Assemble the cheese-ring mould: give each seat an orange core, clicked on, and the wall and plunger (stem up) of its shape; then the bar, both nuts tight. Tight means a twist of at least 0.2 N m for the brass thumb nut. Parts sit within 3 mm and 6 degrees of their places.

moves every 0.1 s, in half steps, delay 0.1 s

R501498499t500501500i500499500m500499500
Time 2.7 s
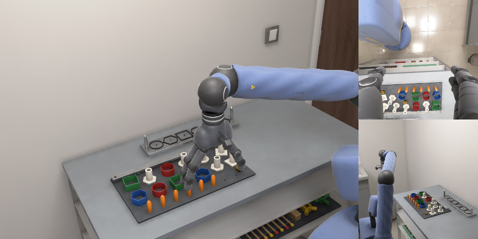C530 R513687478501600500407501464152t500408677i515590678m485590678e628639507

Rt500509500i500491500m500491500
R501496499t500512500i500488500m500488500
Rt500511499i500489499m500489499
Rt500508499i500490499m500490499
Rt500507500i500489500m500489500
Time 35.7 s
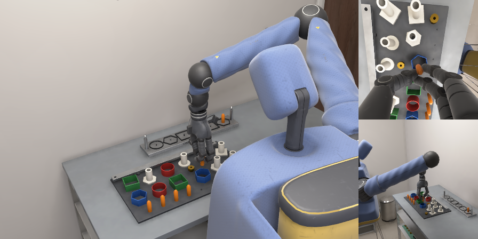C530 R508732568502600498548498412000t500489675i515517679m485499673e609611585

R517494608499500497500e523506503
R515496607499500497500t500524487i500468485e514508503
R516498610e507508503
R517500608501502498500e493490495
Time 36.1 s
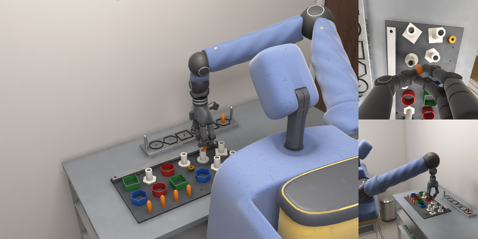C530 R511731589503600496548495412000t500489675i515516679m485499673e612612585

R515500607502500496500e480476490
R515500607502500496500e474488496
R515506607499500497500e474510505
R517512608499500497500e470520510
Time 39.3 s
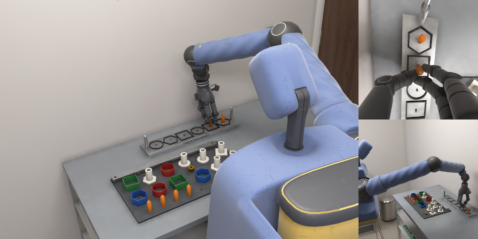C530 R521746658512599494546490412000t500489675i515516679m485499673e588626589

R499522497t500526486i500471487
R499526497
R499528497
hold
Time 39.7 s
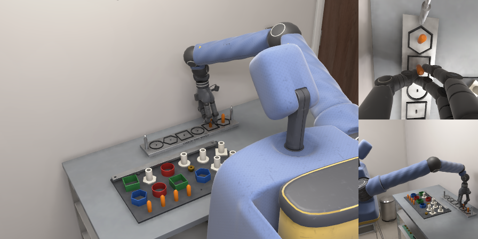C530 R521747658512599495546490412000t500491674i515518679m485499673e587627590

hold
hold
R500508496
R500494494
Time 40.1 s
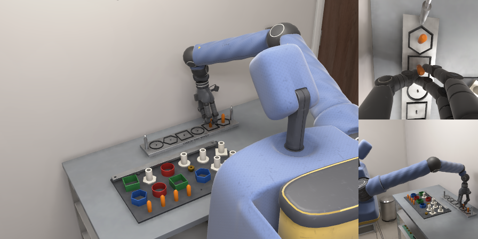C530 R521747658512599494546489412000t500491674i515518679m485499673e586627589

R500492496
hold
hold
hold
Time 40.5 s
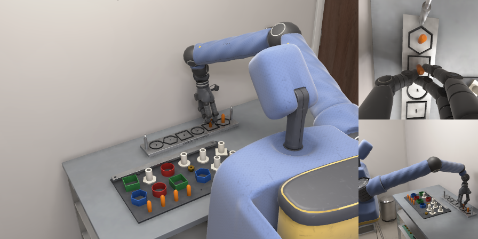C530 R521746658512599494547489412000t500490675i515518680m485499673e588626589

R500494496
hold
hold
Rt500513493i500484494m500495497
Rt500501500i500499500m500499500
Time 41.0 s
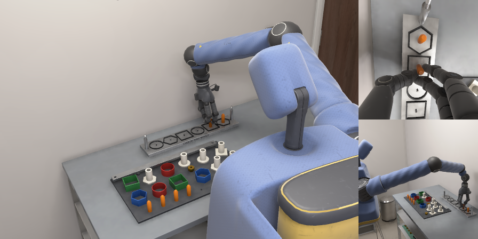C530 R521746658511599494547489412000t500490675i515518680m485499673e588626589

R499496497t500499500i500501500m500502500
Rt500498500i500503500m500503500
R499498497t500497499i500503499m500504500
Rt500491500i500506499m500513502
